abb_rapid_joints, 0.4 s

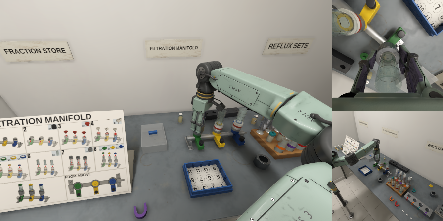R joints 75 115 -83 96 -64 94 158, 685 -198 972, 0 0 -100, -70 71 0, 50. Torso joints 605. Base. Camera 244 -8 1354, 83 -7 -55, -8 -100 0
MoveAbsJ [75.4,115.2,-83.4,95.6,-64.4,93.6,158.0], vmax, fine, tool0;
g_MoveTo 50.5;
Set_torso [605.0];
Set_base [0.0,0.0,0.0];

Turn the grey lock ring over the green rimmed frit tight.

MoveAbsJ [75.3,115.6,-83.7,95.8,-63.9,93.1,160.7], vmax, fine, tool0;
g_MoveTo 37.7;
Set_base [0.0,0.1,0.0];
